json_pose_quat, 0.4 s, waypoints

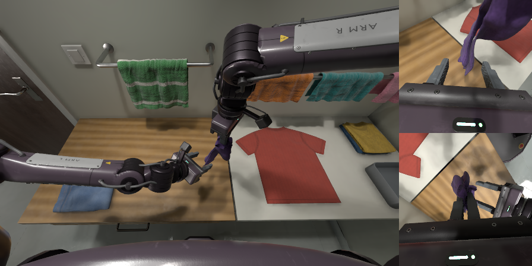R 429 -78 1138, 0 0 -100, -82 58 0, 6. L 428 -10 1000, 57 -57 -60, -71 -70 0, 62. Base. Head 0 52. Camera 131 1 1553, 61 0 -79, 0 -100 0
{"right": {"position": [0.429, -0.078, 1.138], "rotation": [0.002, 0.460, -0.888, 0.001], "gripper": 0.006}, "left": {"position": [0.428, -0.010, 1.000], "rotation": [0.172, 0.825, -0.344, 0.414], "gripper": 0.062}, "base": [0.000, 0.000, 0.000], "head": [0.002, 0.907]}

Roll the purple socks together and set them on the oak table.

{"right": {"gripper": 0.007}, "left": {"position": [0.447, -0.029, 0.981], "rotation": [0.174, 0.825, -0.343, 0.414], "gripper": 0.054}, "head": [0.002, 0.905]}
